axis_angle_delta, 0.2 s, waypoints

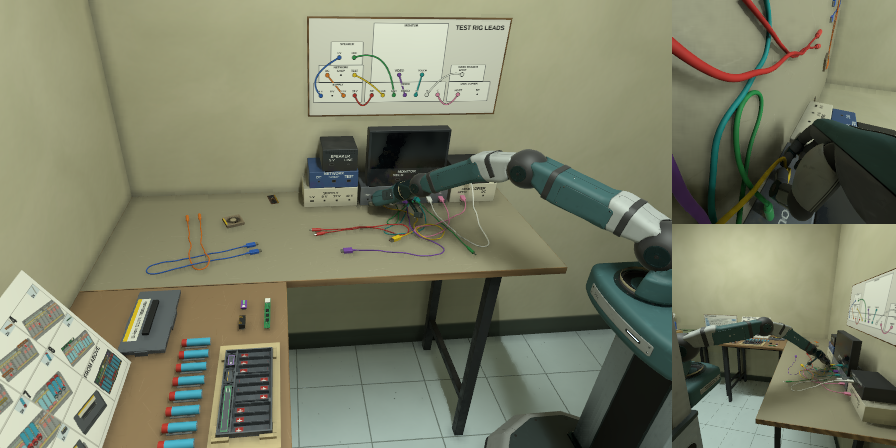R 521 -694 840, -14 -78 -61, 99 -11 -9, 0, tips 18 36 105, 19 55 106, 7 44 68. Base. Camera 863 762 1633, -11 -85 -51, -99 11 2

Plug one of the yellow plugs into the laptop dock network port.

position: -0.1 -0.2 0.1; rotation: -0.22 -0.37 -0.90 0.3; gripper: 0.1; thumb: 0.0 0.0 0.1; index: 0.0 0.0 0.1; middle: 0.0 0.0 0.1
base: 0.0 0.0 0.0
